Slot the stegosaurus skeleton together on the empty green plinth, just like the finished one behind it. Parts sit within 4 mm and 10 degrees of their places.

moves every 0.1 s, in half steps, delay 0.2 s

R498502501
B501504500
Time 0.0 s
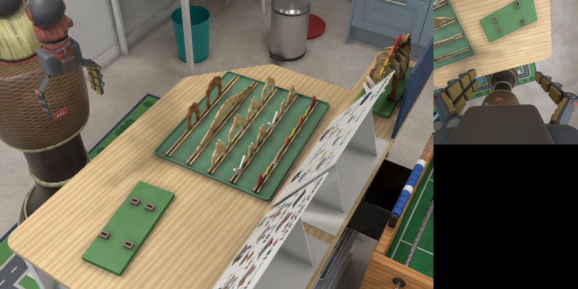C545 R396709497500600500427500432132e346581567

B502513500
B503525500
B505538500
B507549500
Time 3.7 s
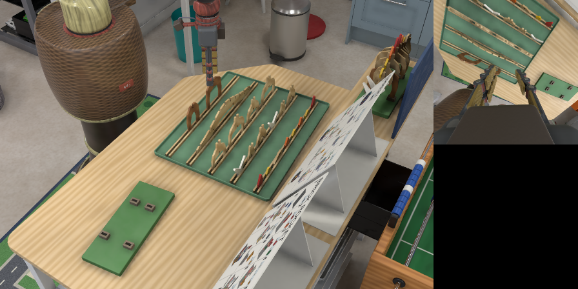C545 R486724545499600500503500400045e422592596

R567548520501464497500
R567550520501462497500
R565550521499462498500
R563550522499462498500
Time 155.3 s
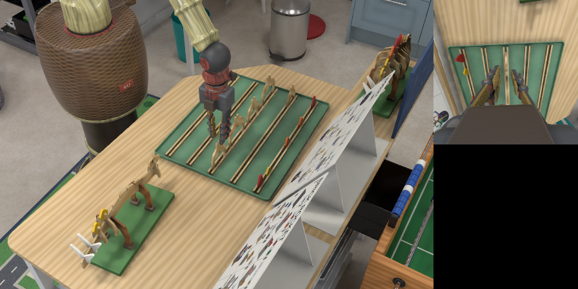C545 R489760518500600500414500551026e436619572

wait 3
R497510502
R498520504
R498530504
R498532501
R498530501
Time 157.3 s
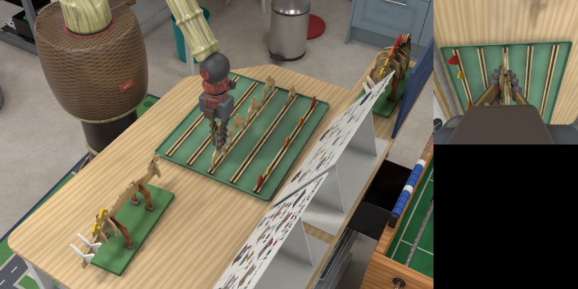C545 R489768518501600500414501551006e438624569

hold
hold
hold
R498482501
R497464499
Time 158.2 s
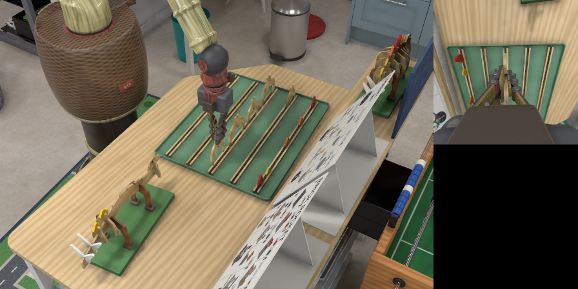C545 R488760517501600499412501547005e435619571

R455456456500464500500
R450456452500464500500
R446456450500464500500
R446458445500464500500
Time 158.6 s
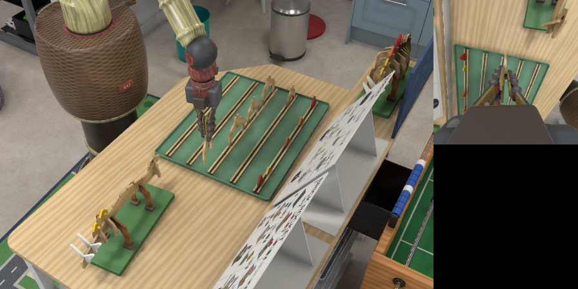C545 R480749508501600500403501525005e429614570

R443460445500464500500
R442462443498464501500
R439464442498464501500
R438464441501464502500
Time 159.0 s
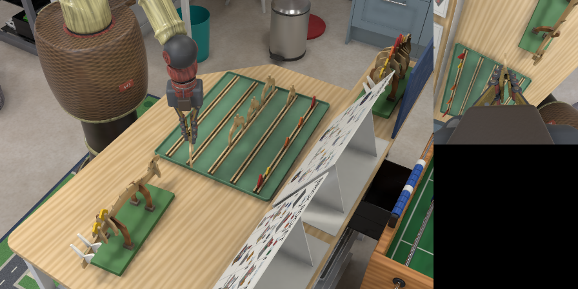C545 R468740496501600500400501498005e421610567

R437466439500464500500
R438470441498462501500
R438472441498462501500
R439474440498464501500
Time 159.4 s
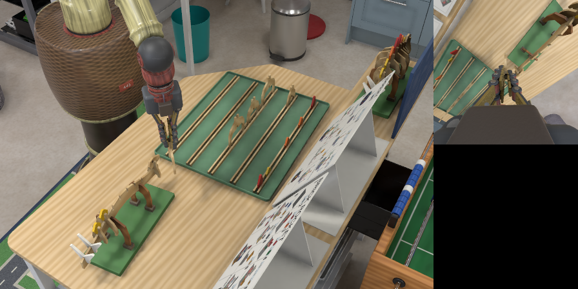C545 R455733483501600501404501471005e414609563

R438480441500464500500
R439482442500464500500
R442486443498464501500
R443492445498464501500
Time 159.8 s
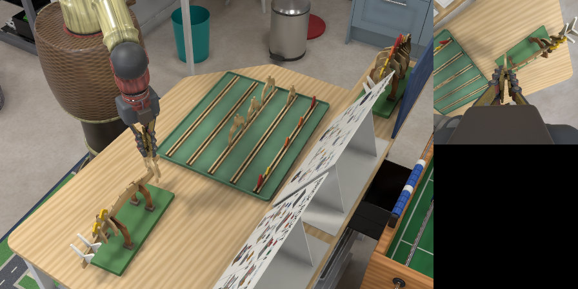C545 R442727470501600501416501446005e407611557

R444498446498464501500
R446506450500464500500
R452516455500464500500
R456526457497466499500
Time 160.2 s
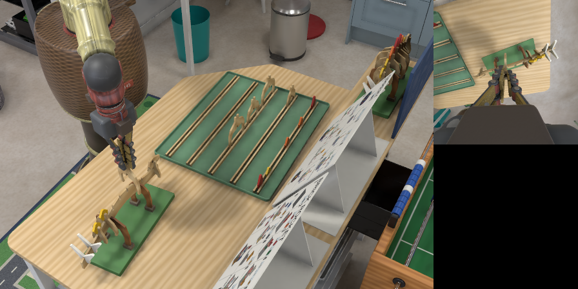C545 R430726457500600501433501426005e402615550

R462542465497470499500
R470552474498478501500
R484550487498488501500
R493540497
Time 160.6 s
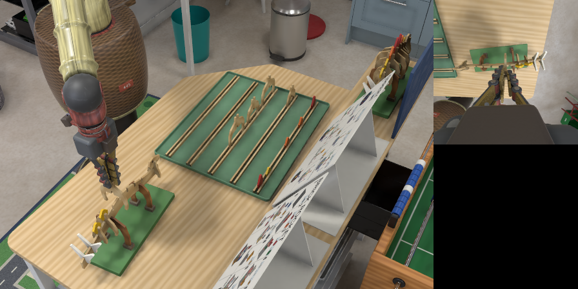C545 R421732448501600501453501412005e398622543

R499520503
hold
R499500503
hold
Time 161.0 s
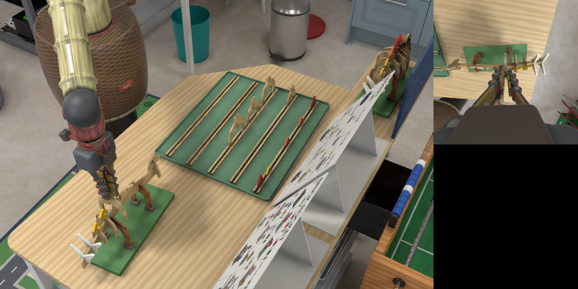C545 R419740447500600500456500410005e397627540

hold
hold
R503498505
hold
R503498505
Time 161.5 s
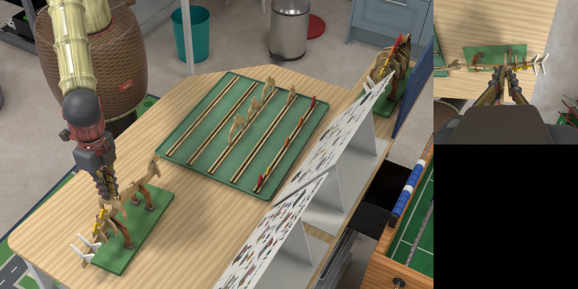C545 R419740447500600500455500410005e397628540

hold
hold
hold
hold
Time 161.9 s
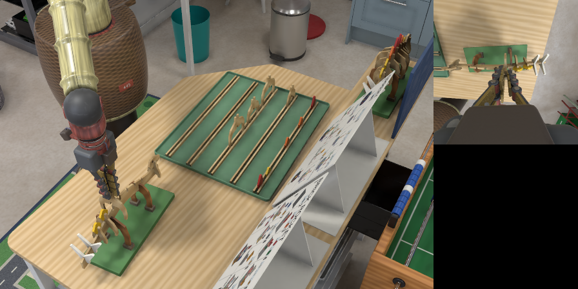C545 R420739447500600500455500410005e398627540

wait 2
R498502504
R495506503
R495508503500498500500
R497510502
R499510503
R499510503
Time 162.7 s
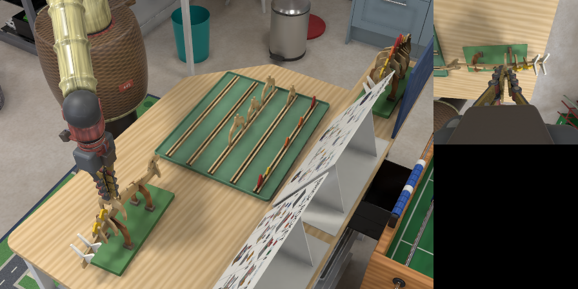C545 R419741447500600500456500410005e397628540

R499510503
R499510503
R501510504
R501510504
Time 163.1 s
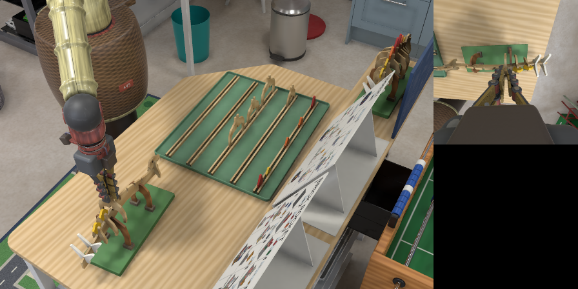C545 R419743447500600500456500410005e397629539

R501512504
R499514503
R499514503
R499512503
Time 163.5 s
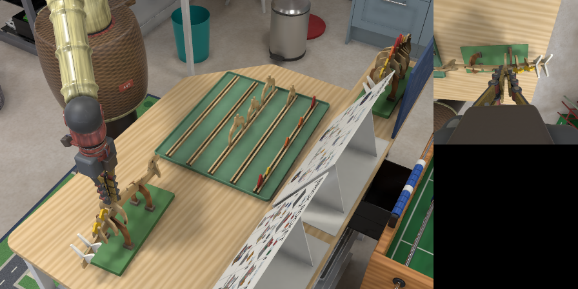C545 R419745447500600500456500410005e398630539

R498510501
R498512501
R498512501
R498512501
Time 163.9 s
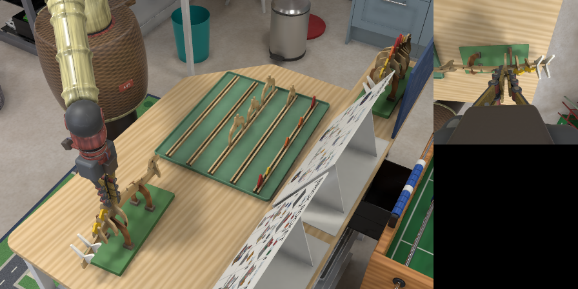C545 R419747447500600501456501410005e398631538

R498510501
hold
hold
R499506503
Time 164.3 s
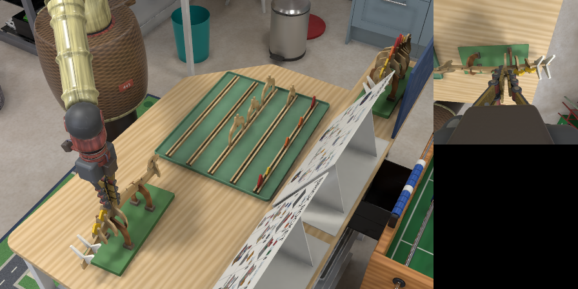C545 R419748447500600500456501410005e398632537

R499502503500500500510
R499500503
hold
hold
hold
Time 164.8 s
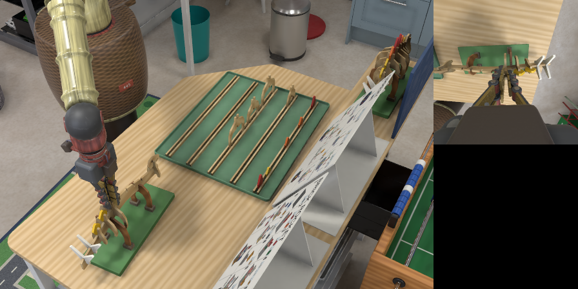C545 R418748446500600501456501410005e398632537

hold
hold
hold
R501480504
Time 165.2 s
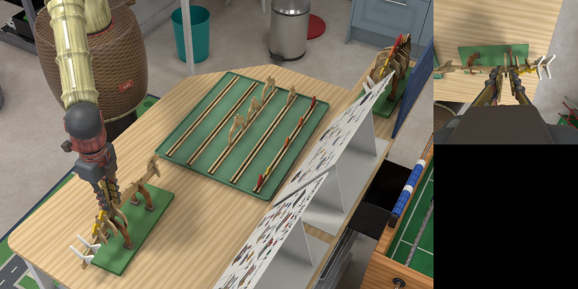C545 R418748446500600501456501410016e397632537

R502458506
R510432510497498499500
R520420523500494500500
R539422543500484500500
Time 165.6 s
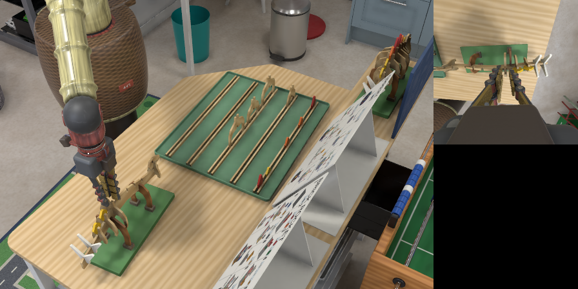C545 R419742447500600500456500410016e397630539

R556438561500474500510
R567456573501470502500
R571470575501472502500
R574484580502474499500
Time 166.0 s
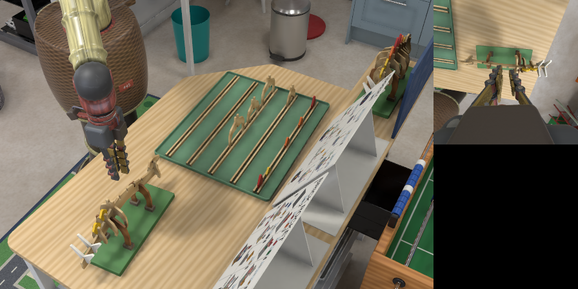C545 R428727457500600499469500405016e400618548

R575492582502474499500
R575496582502476499500
R574500580502476499500
R576504579500476500500
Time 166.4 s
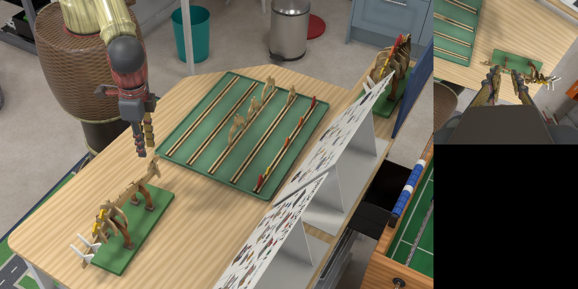C545 R444724473500600499489499401026e406609559

R576506579500478500500
R574510580502480499500
R573512579502480499500
R573514579502478499500
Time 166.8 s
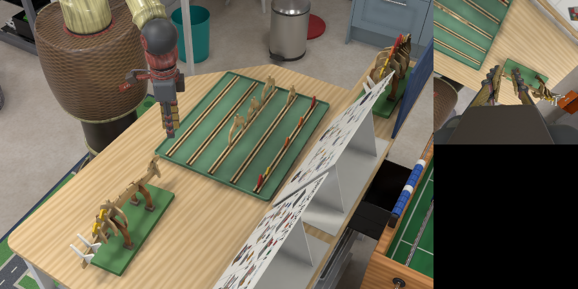C545 R460725490499600499505499400026e413604568

R574516580502478499500
R573518579502480499500
R571520580502480499500
R570522578502480499500
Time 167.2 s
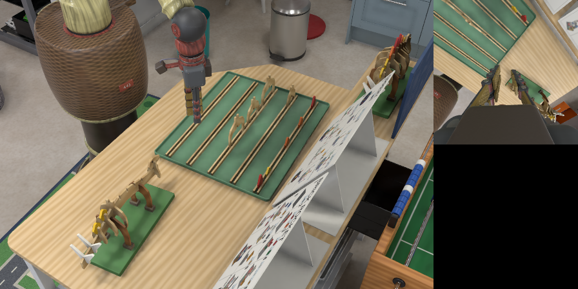C545 R477727507500600500521500402026e420603575

R572522577499480498500
R572522577499480498500
R572524577502480499500
R571526575502480499500
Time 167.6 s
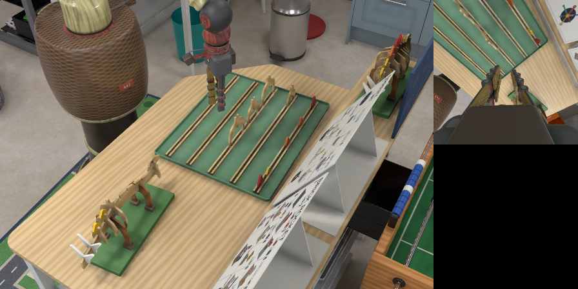C545 R493732524499600499536499407026e428604582

R571526575502480499500
R570528578501480497500
R569528576501478497500
R569528576502478499500
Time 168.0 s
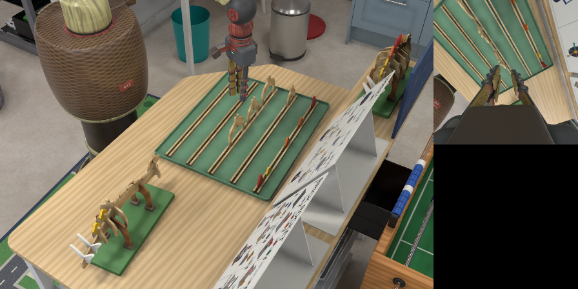C545 R509737540499600500549500413026e438607588

R570530574502480499500
R570532574501480497500
R570534574501478497500
R568534575501476497500
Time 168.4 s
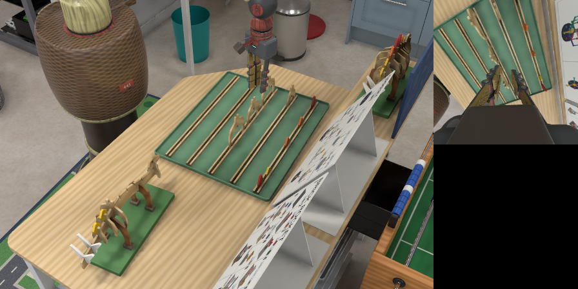C545 R524744557499600500562500422026e448612594

R567536573502476499500
R568538572502476499500
R567540570501476497500
R562542566501474497500
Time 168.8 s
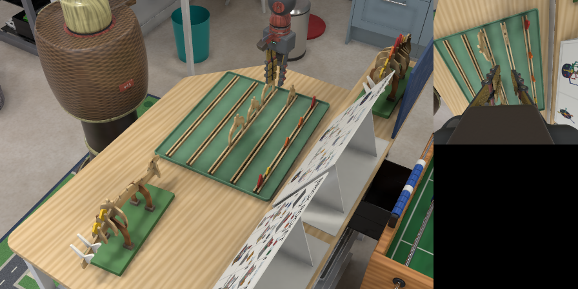C545 R539751573499600500575500434026e458620601

R553542560501476497500
R539538543501484497500
R522530526
R508518509
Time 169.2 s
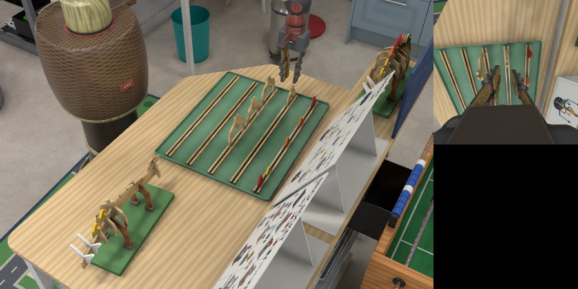C545 R553760587500600500585500448026e468631607

hold
hold
hold
hold
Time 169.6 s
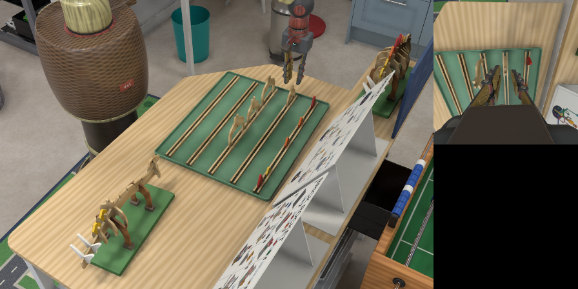C545 R555763589500600500586500449026e471635609

hold
R494500499
R493500497
hold
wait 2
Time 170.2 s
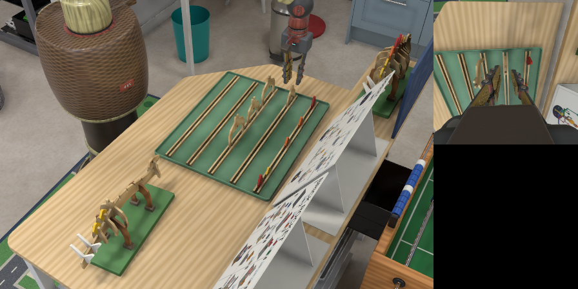C545 R555763588501600500586499449026e470634609

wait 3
R497508499
R497518499
R497530499
R497532499
R497528499
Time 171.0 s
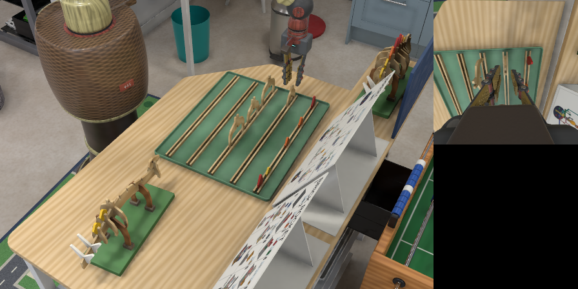C545 R554765588500600500586500449026e471636608

R499518498
R497510499
hold
hold
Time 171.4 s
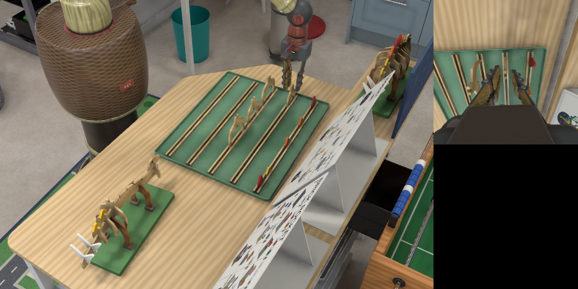C545 R555771588500600500586500449026e473639608

R497500502500500500474
hold
R497500499
hold
hold
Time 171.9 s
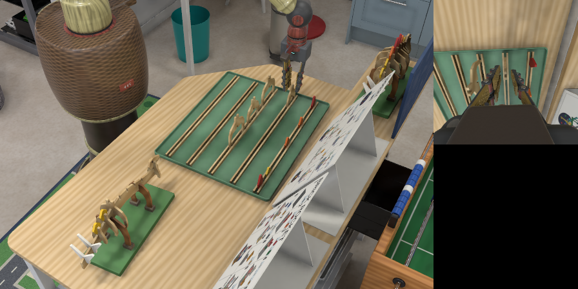C545 R555772588500600500586500449026e473640608

hold
hold
hold
hold
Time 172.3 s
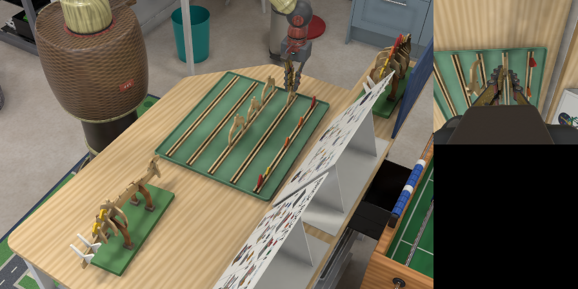C545 R555772588500600500586500449006e473640608

hold
hold
hold
R498480501
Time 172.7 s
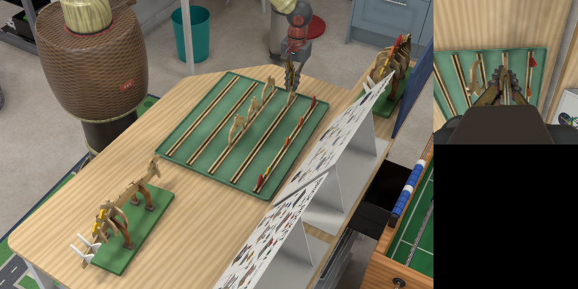C545 R555772588500600500586500449006e473640608

R494460499502502499500
R483438485500508500500
R463432467500516500500
R445434451500526500500
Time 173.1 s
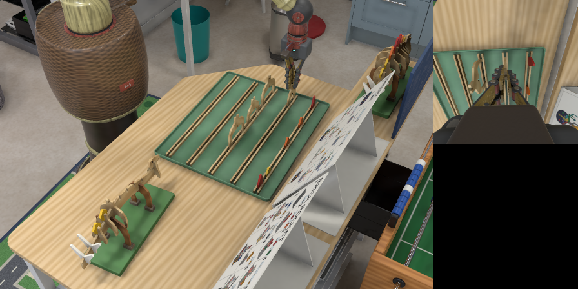C545 R554767588501600500586499449005e471637608

R429444439500532500500
R423454434501532502500
R422458432499530503500
R421462430499528503500
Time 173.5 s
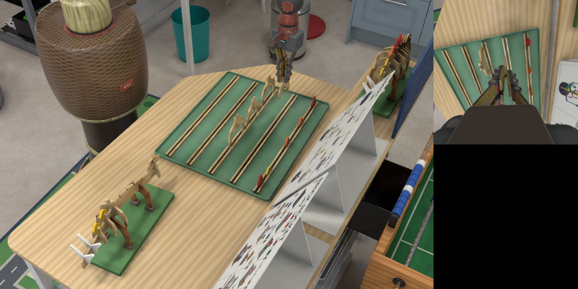C545 R544754578502600500576499435005e462623604

R418464430499528503500
R418466430499526503500
R417466428498526501500
R417470428498526501500
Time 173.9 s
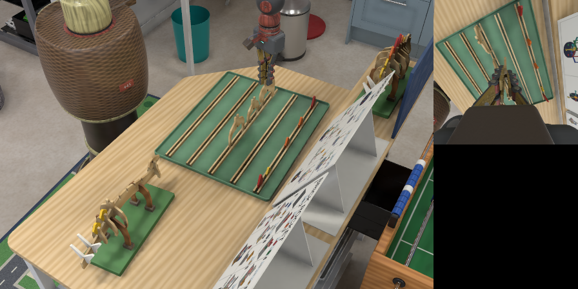C545 R528745563501600500560499420005e450613598

R417472428501526502500
R419474427501524502500
R419476427498524501500
R416478427498526501500
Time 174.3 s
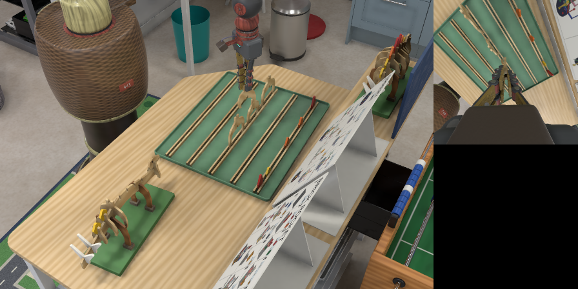C545 R510738548501600500543500410005e439606592

R416480427499526503500
R416482427499524503500
R416484427498524501500
R416484427498526501500
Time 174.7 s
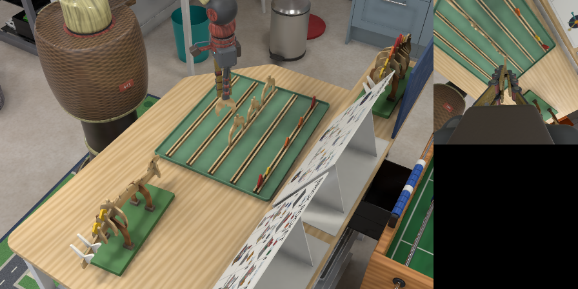C545 R493733532501600500525500403005e429602587

R416488427500526500500
R418492425501526502500
R418494425499526503500
R418498425498526501500
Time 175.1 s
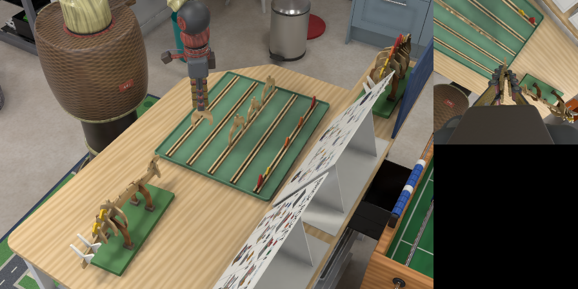C545 R475730516501600500507500400005e420600581

R416500427498528501500
R416506427498528501500
R417512428498528501500
R418526430498532501500
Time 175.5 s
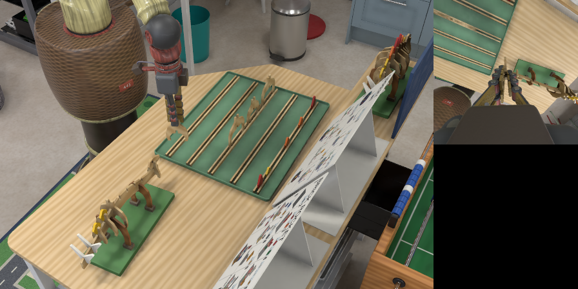C545 R458729500501600501487501401005e412601573

R422536432498532501500
R436556445499526503500
R449566457498520501500
R470562477498512501500
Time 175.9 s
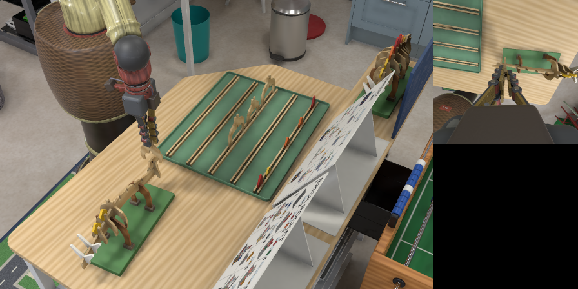C545 R441734484501600501465501406005e406606563

R487548492
R498526501
hold
hold
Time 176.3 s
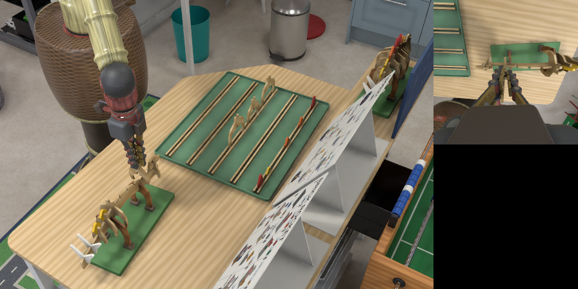C545 R433746477500600501456501410005e404614555

hold
hold
hold
R502500503
R503500505
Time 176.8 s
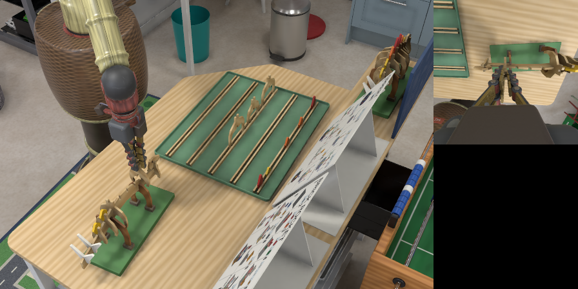C545 R433747477500600500456500410005e405615555

R502500503
hold
hold
hold
hold
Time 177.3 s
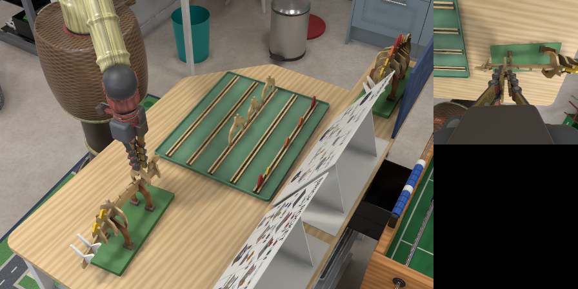C545 R434747477500600500456500410005e405615555

hold
R499504503
R499508503497500499500
R499510503
R499510503
R499512503
R499512503
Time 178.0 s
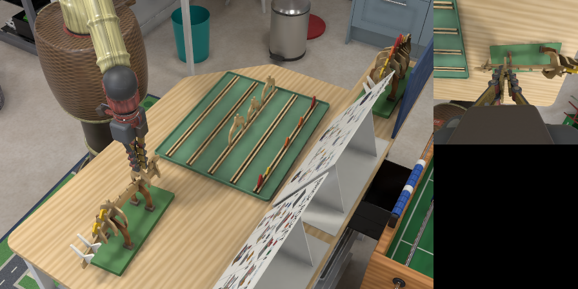C545 R434748477500600499456499410005e405615555

R499512503
R499512503
R499512503
R499514503
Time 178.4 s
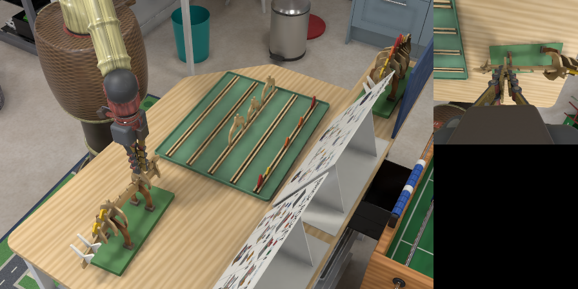C545 R434750477500600499456499410005e405616554

R499514503
R499514503
R499514503
R499516503
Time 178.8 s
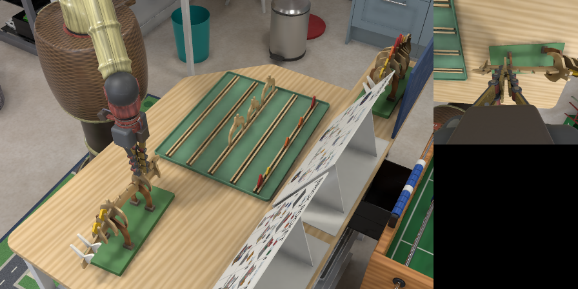C545 R434753477500600499456499410005e406617554

R499500503
hold
hold
hold
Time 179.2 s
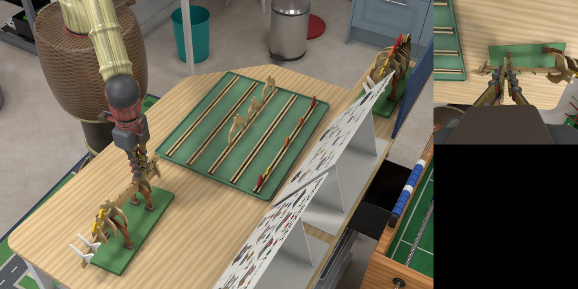C545 R434754477500600499456499410005e406618553

hold
hold
R499492503
R499484503
R499480503
